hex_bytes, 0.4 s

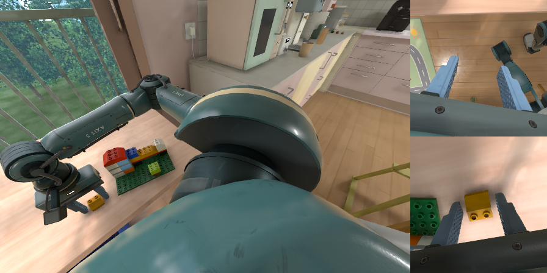R -327 422 150, 1 100 0, -72 0 -70, 46. L -404 218 -140, 0 100 0, 87 0 50, 54. Base. Head -71 45. Camera 439, 0 71 71, 100 0 0

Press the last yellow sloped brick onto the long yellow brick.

8008008008038017E5FFF800800800800800800815800800800800800
